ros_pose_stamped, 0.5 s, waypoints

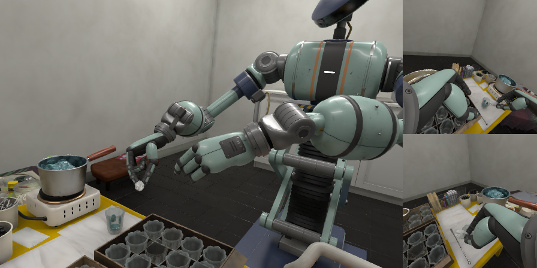R 655 -317 627, 43 42 -80, 65 -76 -5, 0, tips 15 37 124, 16 55 125, 6 44 65, -10 42 58. L 675 -158 708, -20 -72 -67, -96 26 0, 23, tips 15 -20 124, 15 -73 125, 6 -44 74, -10 -40 66. Camera 1086 119 896, -83 -51 -22, -54 84 8
right_pose: {position: {x: 0.6551, y: -0.3169, z: 0.6267}, orientation: {x: -0.893, y: -0.321, z: -0.289, w: 0.129}}
right_gripper: {position: 0.0000}
right_thumb: {thumb_x: 0.0149, thumb_y: 0.0374, thumb_z: 0.1238}
right_index: {index_x: 0.0163, index_y: 0.0547, index_z: 0.1247}
right_middle: {middle_x: 0.0064, middle_y: 0.0441, middle_z: 0.0650}
right_ring: {ring_x: -0.0098, ring_y: 0.0420, ring_z: 0.0575}
left_pose: {position: {x: 0.6753, y: -0.1583, z: 0.7084}, orientation: {x: 0.554, y: -0.726, z: 0.246, w: 0.324}}
left_gripper: {position: 0.0227}
left_thumb: {thumb_x: 0.0152, thumb_y: -0.0204, thumb_z: 0.1243}
left_index: {index_x: 0.0148, index_y: -0.0728, index_z: 0.1253}
left_middle: {middle_x: 0.0064, middle_y: -0.0435, middle_z: 0.0744}
left_ring: {ring_x: -0.0101, ring_y: -0.0404, ring_z: 0.0661}

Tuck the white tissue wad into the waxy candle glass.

right_pose: {position: {x: 0.6612, y: -0.2533, z: 0.6594}, orientation: {x: -0.803, y: -0.473, z: -0.303, w: 0.198}}
right_gripper: {position: 0.0005}
right_thumb: {thumb_x: 0.0161, thumb_y: 0.0428, thumb_z: 0.1216}
right_index: {index_x: 0.0171, index_y: 0.0496, index_z: 0.1230}
right_middle: {middle_x: 0.0063, middle_y: 0.0440, middle_z: 0.0647}
right_ring: {ring_x: -0.0098, ring_y: 0.0421, ring_z: 0.0574}
left_pose: {position: {x: 0.6756, y: -0.1582, z: 0.7085}, orientation: {x: 0.554, y: -0.726, z: 0.246, w: 0.324}}
left_gripper: {position: 0.0230}
left_thumb: {thumb_x: 0.0153, thumb_y: -0.0203, thumb_z: 0.1243}
left_index: {index_x: 0.0146, index_y: -0.0729, index_z: 0.1253}
left_middle: {middle_x: 0.0060, middle_y: -0.0436, middle_z: 0.0748}
left_ring: {ring_x: -0.0100, ring_y: -0.0398, ring_z: 0.0655}
